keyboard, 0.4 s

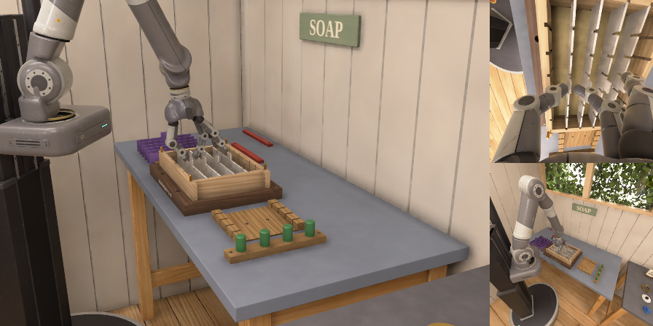R -172 459 1509, 11 99 5, 90 -12 42, 8, tips 0 -17 176, 30 97 175, 0 14 178, -30 97 175. Base. Camera 575, 0 31 95, 100 2 0

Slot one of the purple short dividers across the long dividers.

> a16 r26 w59 q21 z6 index 0 15 -11 ring 0 15 -12
